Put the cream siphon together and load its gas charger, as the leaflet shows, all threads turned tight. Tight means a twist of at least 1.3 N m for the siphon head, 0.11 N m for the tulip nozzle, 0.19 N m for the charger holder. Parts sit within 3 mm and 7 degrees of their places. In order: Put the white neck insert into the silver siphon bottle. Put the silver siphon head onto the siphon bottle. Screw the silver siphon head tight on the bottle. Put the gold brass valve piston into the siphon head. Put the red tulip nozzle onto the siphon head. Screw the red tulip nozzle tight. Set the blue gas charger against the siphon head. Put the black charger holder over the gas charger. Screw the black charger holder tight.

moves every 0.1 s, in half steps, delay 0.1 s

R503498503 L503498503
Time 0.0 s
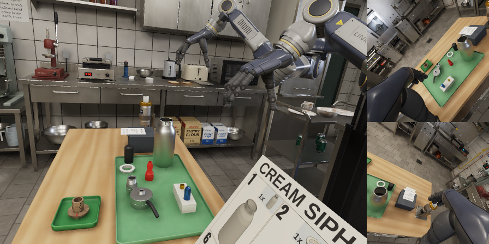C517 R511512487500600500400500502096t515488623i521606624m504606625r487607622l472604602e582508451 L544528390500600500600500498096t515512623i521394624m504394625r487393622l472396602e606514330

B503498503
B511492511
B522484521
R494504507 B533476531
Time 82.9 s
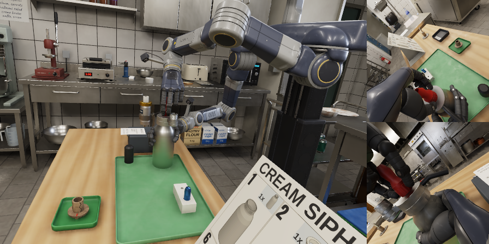C517 R490576439501518402400498498062t515511624i521592626m505583624r487589621l473594607e564575551 L489552445500600500490500599025t515474624i524433625m507434625r490460566l478461559e529481411

Lt500498500i499500500m500501500
L502500499t501486496i499504498m499505497r500500498l501499498
Lt502475492i498510497m499511495r500500497
Lt503472489i499512496m499512494r500500497l501500497
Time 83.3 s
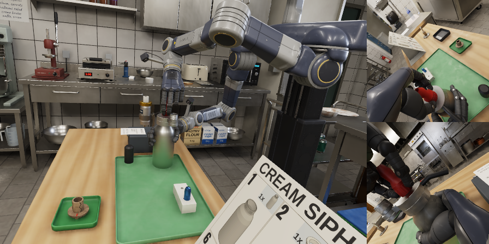C517 R490576439501518402400498498062t515511624i521592626m505583624r487589621l473595607e564575551 L489552445500600500489500599020t515471624i523436624m506437624r490460565l479461558e529481412

Lt503472490i498513496m500514495r500500497l501500497
Rt500525497i500492501m499499500l501492503 L501498497500504500500t502473490i498513496r500500497
L501498497500510500500t502475490m499513495r500500497l500500498
L502500499500528500500t502477492i499510497m499510496r500500497l500500498
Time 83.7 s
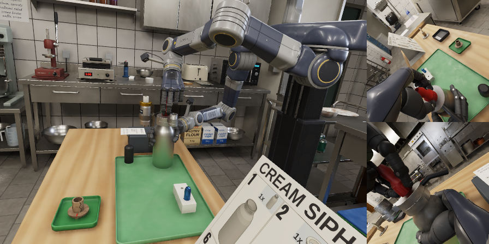C517 R490576439501518402400498498061t516511624i521592626m504583624r487589621l473596606e564575550 L489552445500600500492500600018t515471624i523437625m507437625r490460561l479461555e529481411

Rt498524498l501492503 L502500499500548500500t501481494i499508498m500508497l500500498
L502500499500572500500t501484495i499507498r500499497l500499498e518472463
L501500497502590499500t500486496m500507497
L503500497502600499500t500487497i499506499m500506498l500499499e528494426
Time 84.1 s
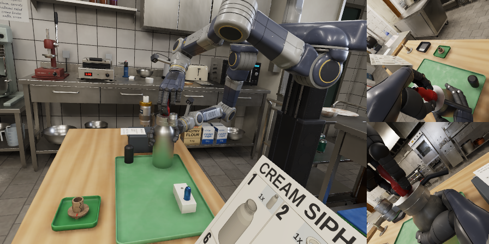C517 R490576439501518402400498498062t516511624i521592626m504584625r487589621l473597606e564575551 L489552445500600500534500594019t515471624i523437625m506437625r490460558l479460552e531478407

L502500499500602500500t500488497i499505499m500505498r500499499l500499499e529524406
L500500500500600500500i500504499
L500500500503600501500t500489497m500504499r500498499l500499499
L503500501503602501500t500490498i500503499e557514411
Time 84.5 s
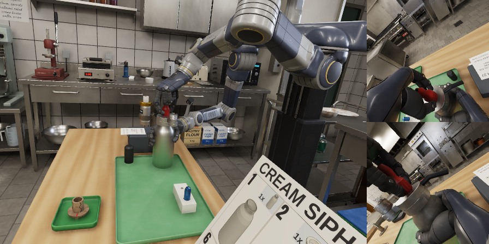C517 R490576439501518402400498498062t516511624i521592626m504584625r487589621l473597606e564575551 L489552445501600499590500544020t515471624i524437625m506437625r490459556l478459551e538479388

L503500501500602500500t500491498
L503500501500592500500r499499500e550524434
L501500502502582499500t500492498
L501500502504576499500m500504498e528538462
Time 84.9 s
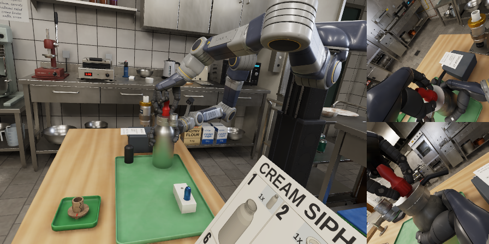C517 R490576439501518402400498498062t516511624i521592626m504584625r487589621l473597606e564575551 L489552445500600498596499473020t515471624i524436625m506437625r490457556l478458551e550483371

L501500502503574501500
L503500501501572502500e506558481
L503500501500574500500t500491497i499504499m500505498e492562495
L501500504500580500500t500490497
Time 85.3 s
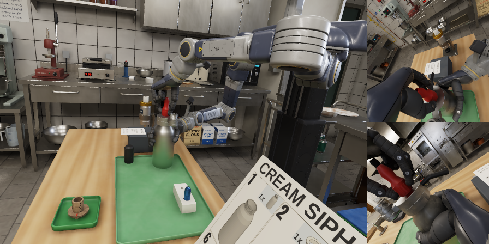C517 R490576439501518402400498498062t516511624i521592626m504584625r487589621l473597606e564575551 L489552445500600499568500426020t515471624i524436625m507436625r490457556l478458551e554492365

L501500504500586500500t501489497i499505499e470564522
L503500501500592500500t501485496i499506498m499507498
Rt497525497m501498500l501491503 L503500501500598500500t502484495i499506498m499507497e444532555
L503500501500602500500t501483495i499507498m500508497
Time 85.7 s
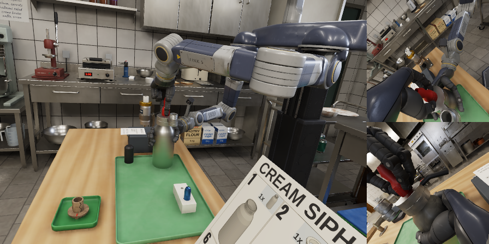C517 R490576439501518402400498499062t516511624i521592626m504584625r487589621l473597606e564575551 L489552445500600500508500400019t515471624i523437625m506437625r490457556l478458551e548506369

L503500503500602500500e434500582
Ri499492501l500490504 L503500503498588501500
L503498501498568501500t501486496i499506498m500506498
L504498500497544499500t500495499i500502500m500502500
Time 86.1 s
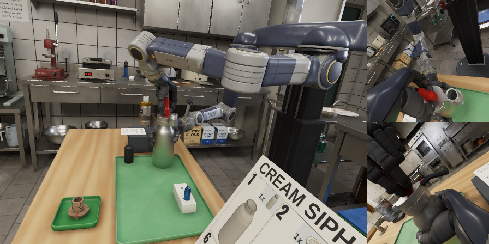C517 R490576439501518402400498499061t515511624i521592626m505583625r487589621l473596607e564575550 L489552445500600501443501418019t515471624i523437625m507437625r490457556l478458551e536507384

Rt498524498l501493503 L504498500497522499500t500501500i500499500m500499500
L504500499496504501500t500501500i500497500m500498500
L502500499496492501500t500502500i500496500m500496500
Rm500499500l501490504 L502500499498472501500t500502500i500496500m500496500e516496473
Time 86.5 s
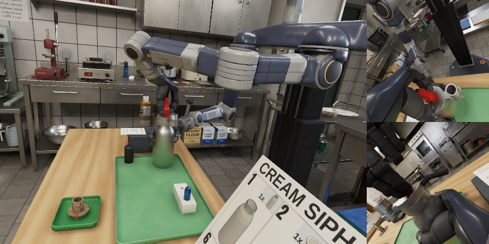C517 R490576439501518402400498498062t515511624i521592626m505583625r487589621l473597606e564575550 L489552445500600500432500426024t515475624i523435625m507436625r490457556l478458551e533507389

L502500499500450500500
L501500497498426501500
L499498498498408501500i500499500m500498500r500501502l500501501e557500423
L501498497501398502500i500499500m500498500
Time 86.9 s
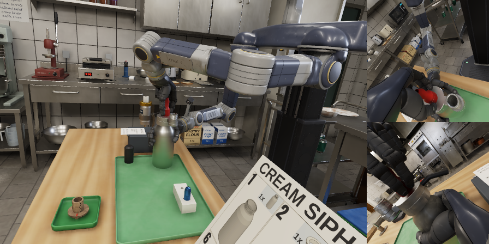C517 R490576439501518402400498498062t515511624i521592626m505584625r487589621l473597606e564575550 L489552445500600499471499404029t515476624i524432625m507432625r490457556l478458551e538508380

L502498499501398502500i500498500m500498500r501503504l501502505e561478435
L501498502501404502500r501503504l501501503e549458454
L501500502501412502500r500503504l501501506e540428470
L501500502503420501500r499499504e528410490
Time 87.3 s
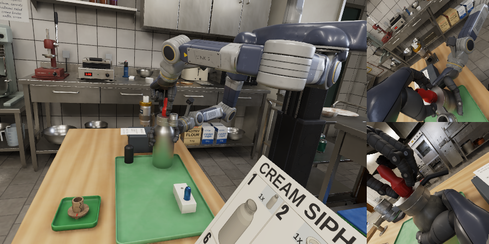C517 R490576439501518402400498498062t515511624i521592626m505584625r487589621l473597606e564575551 L489552445500600499543499410031t515476624i524430625m507430625r491460561l478460555e551502366

L502500499503426501500r500499504l500500504
L502500499500430500500r500499503
L503498501500430500500l500500501e493454522
L501498502500428500500e478506517
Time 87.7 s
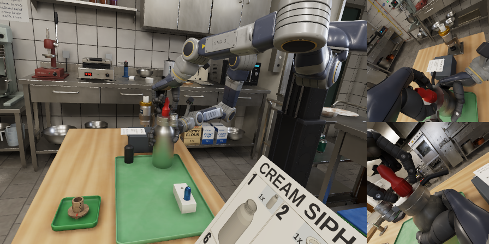C517 R490576439501518402400498498062t515511624i521592626m505584625r487589621l473597606e564575551 L489552445500600499584500446031t515477624i524430625m507430625r490460566l478460560e555483367

L500498500500426500500e465540515
L500498500500418500500
Rt499525497l501491503 L500500500500406500500
L500500500498400501500
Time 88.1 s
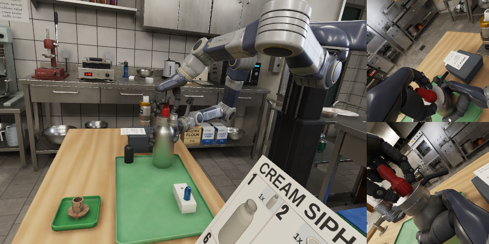C517 R490576439501518402400498498062t515511624i521592626m505584625r487589621l473596606e564575551 L489552445500600500600500502031t515477624i524430625m507430625r490460566l478461560e548485372

L500500500498396501500
Rt499524498i499492501m500498499l501489504 L502500499499396498500e446492595
L504500500499398498500
Rl501493502 L504498500497398499500e462504587
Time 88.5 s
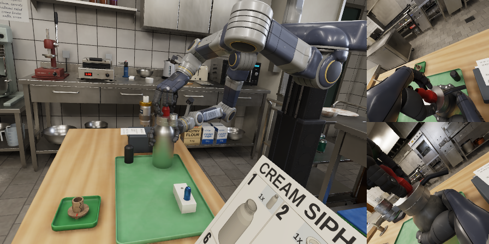C517 R490576439501518402400498498061t516511624i521592626m505583625r487589621l473596606e564575550 L489552445499600501570500571031t515477624i524430625m507430625r490460566l478461560e536484389

Rl501491503 L506502500499398496500e472494585
L504500500499410498500e484484572
L504498500500428500500t500498500m500501500e491484557
Rm500499500l502489504 L504498499500452500500t500495500i500503500m500505500e497486537
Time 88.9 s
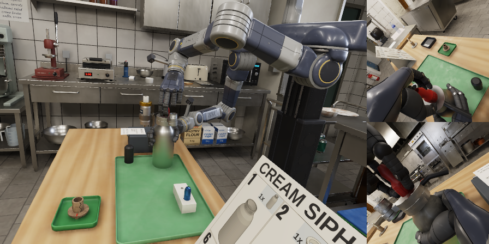C517 R490576439501518402400498498062t517510624i521591626m505583624r487589621l473597606e564575551 L489552445500600500508500600031t515477624i524430625m507430625r490460566l478461560e530483406

L504498499500474500500t500495500
L504498499499490498500t500495500i500503500m500505500
Lt500501500i500503501
L502500499500500500500i500503501
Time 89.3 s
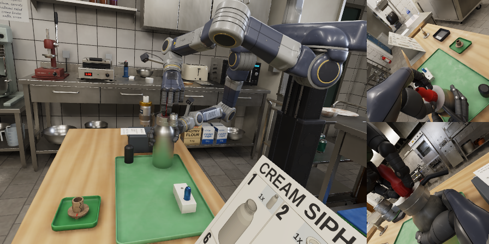C517 R490576439501518402400498498062t516511624i521591626m505583625r487589621l473596607e563575551 L489552445500600500490500599023t515473625i524433625m507436625r490460566l478461560e529481412

Lt501493498i500501499m500502499
Lt501485496i499503498m499505498r500500497l501500497
Rt497525497l501491503
Lt501486497i499505499m500507498r500500497
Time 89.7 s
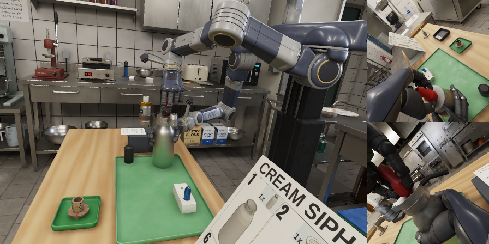C517 R490576439501518402400498498062t516511624i521591626m505583625r487589621l473596607e563575551 L489552445500600500490500599020t515471624i523435625m506437625r490460564l479461558e529482412

L501498497500504500500t502481494i499508498m500510496r500500497l501500498
L501498497500508500500t503479493i499509497l501500498
L501498497500524500500t503477492i499510497m499511495r500500497l500500498
L501498497500546500500t503474491i499511497m499512495r500500497l500500498
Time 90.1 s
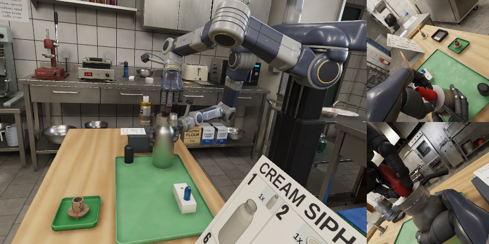C517 R490576439501518402400498498061t517511624i521591626m505583625r487589621l473597606e563575551 L489552445500600500495500600019t515470624i523436625m506438625r490460561l479461555e529481411

L501498497501568502500t503471489i499513496m500513494l500500498e518472463
Rt496524498l502489504 L501498497501584502500t503470488m500513494r500499498l500499498
L504500499500592500500l500499498
L502500499500594500500r500499499e524516416
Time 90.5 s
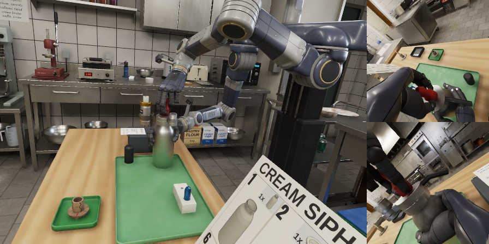C517 R490576439501518402400498498062t516511624i521592626m505583625r487589621l473596607e563575551 L489552445500600500547500588018t515470624i524436625m506438624r490460558l479460553e533477404

L500500500500594500500r499499499l500499499
L500500500502594499500
Rt496525497l502491503 L503500501502594499500
L503500501502594499500r500499499l500499499
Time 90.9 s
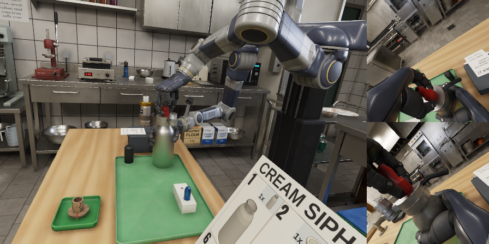C517 R490576439501518402400498498062t516510624i521591626m505583625r487589621l473596607e563575551 L489552445501600500594499535018t515470624i524436625m506438625r490459557l478459551e540479386

L503500501501592502500e553520429
L503500503501586502500
L503500503502580499500
L501498504502576499500
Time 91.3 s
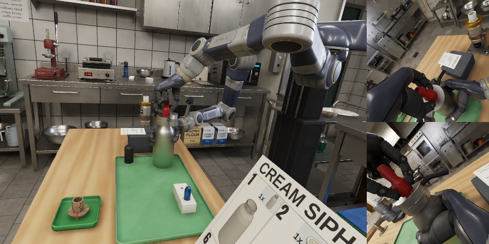C517 R490576439501518402400498498062t516511624i521591626m505583625r487589621l473596606e563575551 L489552445500600499595500470018t514470624i524436625m506438625r490458556l478458551e551483371

L501498504500574500500
L503498503501572502500e505558483
L503498503501568502500
L503498503500556500500
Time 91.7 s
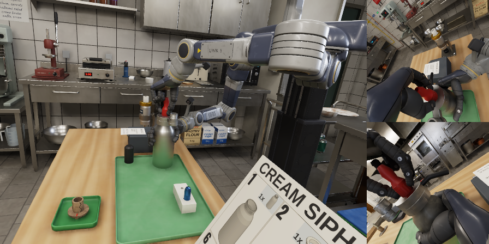C517 R490576439501518402400498499062t516511624i521591626m505583625r487589621l473596606e564575551 L489552445500600500566500425018t514470624i524436625m506438625r490458556l478458551e554494364

L503498503500546500500
L505498502500542500500
L505498502500540500500e481520513
L506498504500538500500
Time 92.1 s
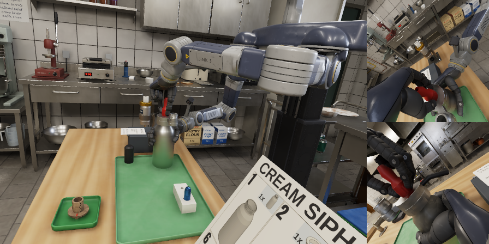C517 R490576439501518402400498499062t516510624i521591626m505583625r487589621l473596606e564575551 L489552445500600501537501407018t517470624i524436625m505438625r490458556l478458551e552504365

L506498504497538499500
L505498502497538499500t498471488i497514495r500499500
L505498502499538498500
L508498504500538500500e477504524
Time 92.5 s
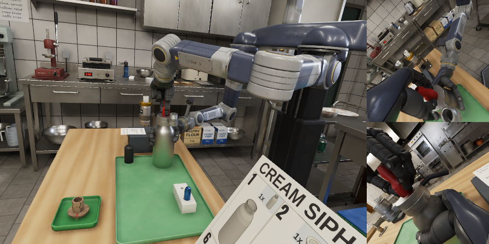C517 R490576439501518402400498499062t516510624i521591626m505583625r487589621l473596606e564575550 L489552445500600501510501401017t519470624i523435625m505439624r490457556l478458551e548508369

L508498504498538501500
L507498502497536499500t496471488i499514495
L505498502497536499500
L507498502497536499500t494471488
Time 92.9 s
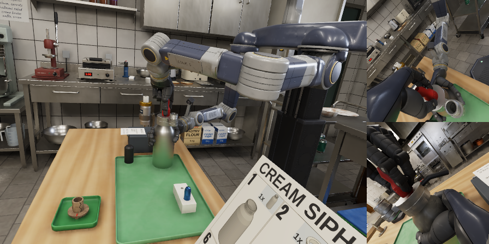C517 R490576439500518402400498499062t516510624i521591626m505583625r487589621l473596606e565575550 L489552445500600501484501401017t520470624i523435625m505440624r490457556l478458551e543509374

L508498504497534499500
L510498503497524499500t490471488m501510495e484494521
L509498501e490492512
Ri499494501l501490504 L508498499497506499500t487471487e496496506
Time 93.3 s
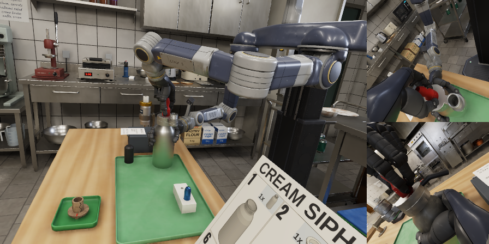C517 R490576439500518402400498499062t515510624i521590626m505583625r487589621l473596606e565575550 L488552445499600501466500406016t523470624i523435625m505441624r490457556l478458551e539509379

Le499496503
Lt486470487
Rl501492503 Lt485471487m501509495
Lt490474490i499512496m501508496
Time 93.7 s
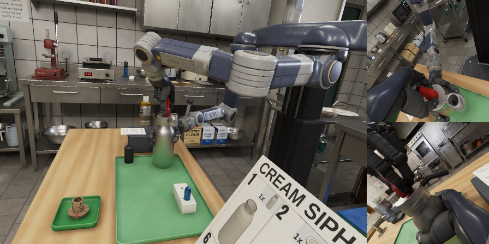C517 R490576439500518402400498500062t515510624i521591626m505583625r487589621l473595607e565575549 L488552445499600501466500406016t523470624i523435625m505441624r490457556l478458551e539508379

L509498501499502498500t495489497i500505498m500503498
L509498501499498498500t500501500i500499500m500499500
L509498501497494499500t499502500i500498500m500498500
L507498502497492499500t500502499i500496500m500497500
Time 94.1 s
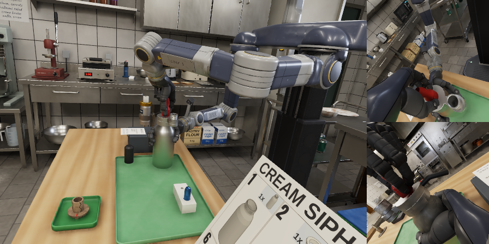C517 R490576439500518402400498500062t515510624i521591626m505583625r487589621l473596607e565575549 L489552445500600501468501405020t523472624i523435625m505440624r490457556l478458551e539509378

Lt500502499i500495500m500496500
Lt497505500i500495501m500490501r500502503l500502503
Lt494505501i500498501m501491501r500503504l500501503
Lt494503501r500500505l501502505
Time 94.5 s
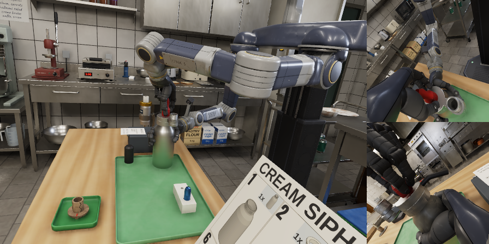C517 R490576439501518402400498499062t515510624i521592626m505583625r487589621l473596607e564575550 L489552445500600501471501404031t521477624i523429625m505432625r490458558l478459552e540509378

L502498499i501500500r500501504l501501503
L502476499t498499500r500500502
L502450499r500500502l500500502
L502434499r500500502e496462506
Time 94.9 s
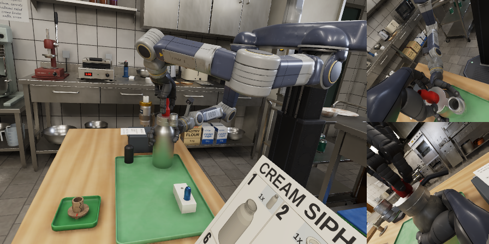C517 R490576439501518402400498499062t515510624i521592626m505583625r487589621l473596607e564575550 L489548445500600500470500404035t516478625i524429625m506429625r490459562l478460556e540508378

L502430499t499499500i500501500m500501500r500501504l501501503
L507448489r500500502l500500502
L513474472r500500502
Rt499525498l501490503 L521504447500498500500l500500501
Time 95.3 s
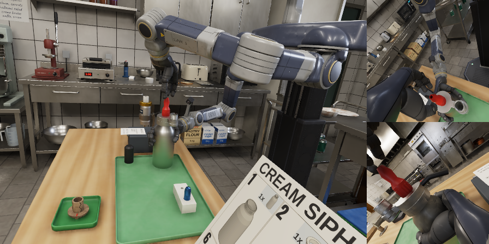C517 R490576439501518402400498498062t515510624i521592626m505583625r487589621l473596607e564575550 L490536443500600500471500404033t515477625i524429625m506429625r490460566l478461559e540501378

L530528425e543516450
Rl501492503 L532546414500498500500e554524444
Rm500498500l501491503 L532554414e556530449
L531560416500498500500e554536456
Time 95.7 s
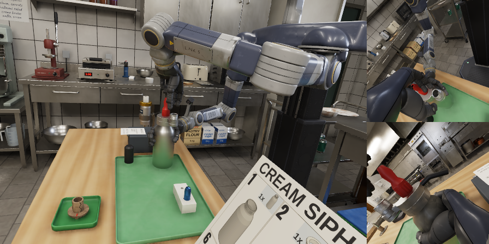C517 R490576439501518402400498498062t515511624i521592626m505584625r487589621l473596607e564575550 L496543427500600500472500404033t515477625i524430625m506430625r490460566l478461560e549504368

Rl501492503 L531562416e554538463
L530562421499498498500e554532467
L531564422e550530473
L529566423498498501500e546532479
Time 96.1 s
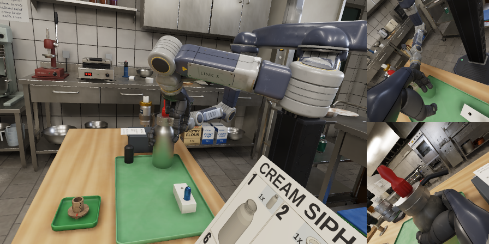C517 R490576439501518402400498498062t515511624i521592626m505583625r487589621l473597606e564575551 L503557409500600500473500404033t515477625i524430625m506430625r490460566l478461560e561511359

L527570424498498501500e543532484
L529574428500498500500e543536488
Rl501490504 L526574431e536534493
L520568446499498498500e523528498
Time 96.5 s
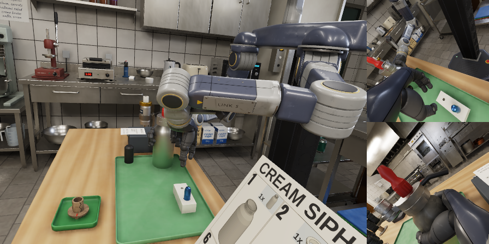C517 R490576439501518402400498498062t515511624i521592626m505583625r487589621l473597606e564575551 L509573392500600501475500403033t515477625i524430625m506430625r490460566l478461560e572519355

L515560465e513524501
L507536485
L502512495498500501500
hold
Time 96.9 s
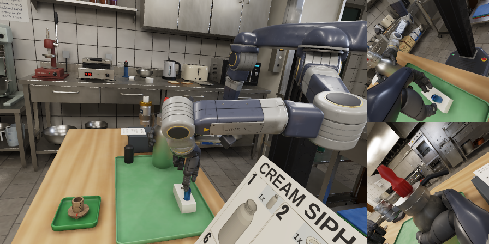C517 R490576439501518402400498498062t515511624i521592626m505583625r487589621l473596606e564575551 L511584385501600500476500403033t515477625i524430625m506430625r490460566l478461560e575524355

hold
hold
hold
hold
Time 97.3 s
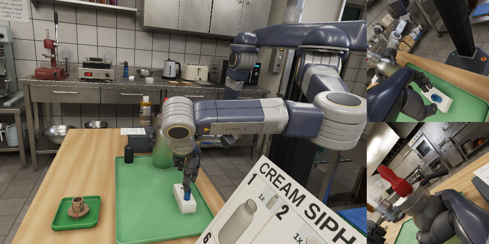C517 R490576439501518402400498498062t515511624i521592626m505583625r487589621l473596606e564575550 L511584385500600500476500403033t515477625i524430625m506430625r490460566l478461560e576524355

L500498504
hold
hold
hold
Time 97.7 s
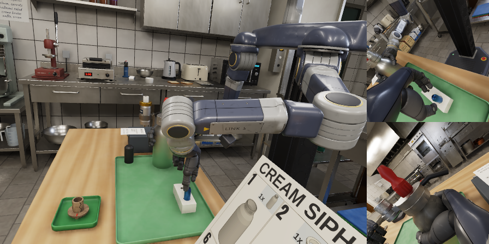C517 R490576439501518402400498498062t515511624i521592626m505583625r487589621l473596606e564575550 L511584385500600500476500403033t515477625i524430625m506430625r490460566l478461560e575524355

L501508504
L501518504
L501526504
L501530502
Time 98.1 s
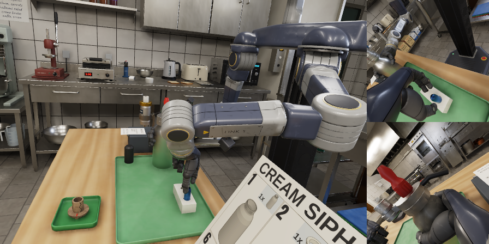C517 R490576439501518402400498498062t515511624i521592626m505583625r487589621l473596606e564575550 L511586386500600500476500403033t515477625i524430625m506430625r490460566l478461560e575526355

L503526501
L503518501
L501508502
hold
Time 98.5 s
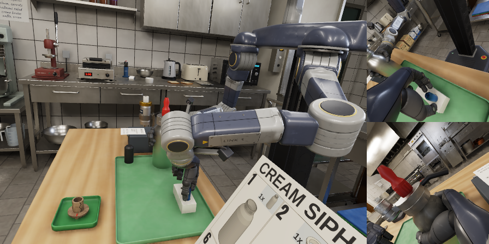C517 R490576439501518402400498498062t515511624i521592626m505583625r487589621l473596606e564575550 L511592386500600500476500403033t515477625i524430625m506430625r490460566l478461560e575529356

hold
Lt500495500i500504500m500504500
Lt500488500i500512500m500512500
Lt501491498i499504499m500503499r500500499l501500499
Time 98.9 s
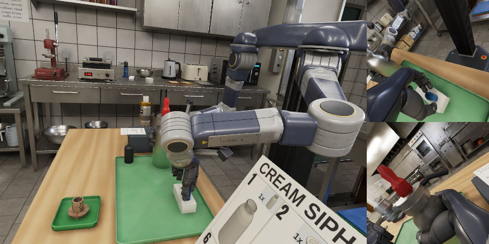C517 R490576439501518402400498498062t515511624i521592626m505583625r487589621l473596606e564575550 L511592386500600500476500403027t515474625i524432626m506432625r490460566l478461560e575529357

Lt500498500i500503500m500502500l501500500
Lt500498500i500502500m500501500
Lt501487496i499509498m500509498r500500498l500500499
Lt503475490i498513495m500513494r500500497l500500497
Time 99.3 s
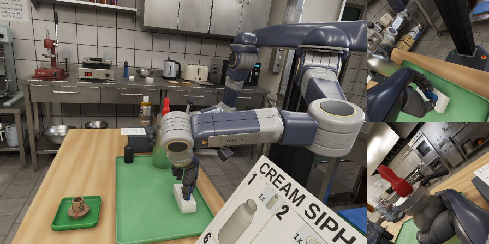C517 R490576439501518402400498498062t515511624i521592626m505583625r487589621l473596606e564575550 L511592386500600500476500403014t515468624i524438625m506438625r490460566l479461560e575529357

Lt503472488i498515494m500513494r500500497
Lt502481493i498512496m500508497r500500497l501500497
Lt502483494i498510497m499507497r500500497
Lt502484494r500500497l501499498
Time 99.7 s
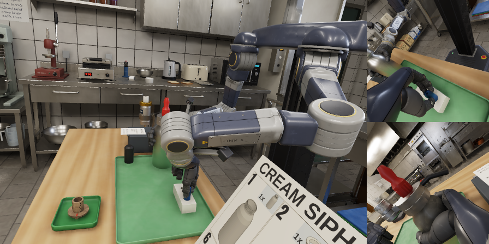C517 R490576439501518402400498498062t515511624i521592626m505583625r487589621l473596606e564575551 L511592386500600500476500403009t515465624i524440625m507441624r490460562l479461556e575529357

Lt502485494i498509497m499506497r500500497l500500498
Rt500525497 Lt502486495i498508497m500505498l500500498
L501496502t502488496r500499497l500500498
L501480502t502487496l500499498e500486496
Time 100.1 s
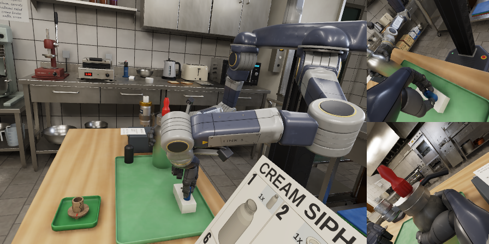C517 R490576439501518402400498498062t516511624i521592626m505583625r487589621l473596606e564575551 L511592386500600500476500403010t515465623i523440625m506441624r491460559l479461553e575529357

L501460502e502478493
L500448506r499499499l500499499e502476493
L499440513e498476494
L494430534e488470496
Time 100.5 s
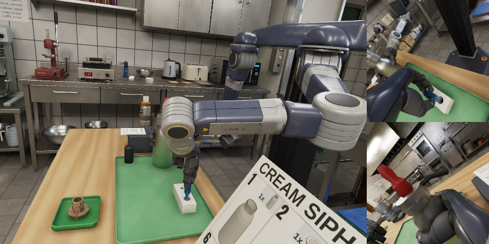C517 R490576439501518402400498498061t516512624i521593626m505583625r487589621l473596606e564575551 L511583386500600500476500403010t515465624i523440625m506441624r490459556l479459551e575525355

L486420554r500498499l500499500e478464499
L481418569e468466505
L478420574e459466511
L479424576e459470515
